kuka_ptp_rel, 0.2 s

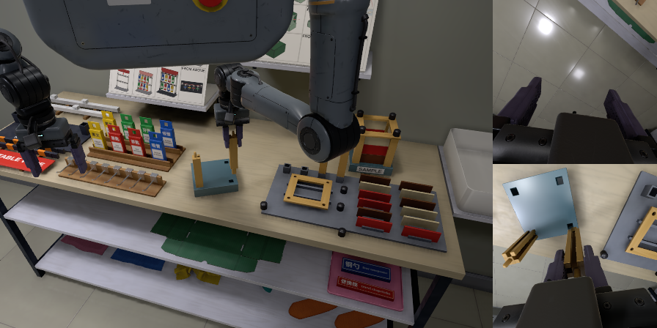R joints -11 6 -27 105 4 -93 21, 326 -104 969, 0 0 -100, 5 -100 0, 27. L joints 47 82 -104 139 -49 -43 130, 150 320 1050, 0 0 -100, 0 -100 0, 94. Torso joints 686. Base. Camera -544 -45 1555, 79 -9 -61, -12 -99 -1

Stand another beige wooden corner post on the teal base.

R: PTP_REL {A1 0.78, A2 -0.04, A3 -1.53, A4 -3.30, A5 -0.01, A6 2.63, A7 0.73}
R: GRIP(0.2)
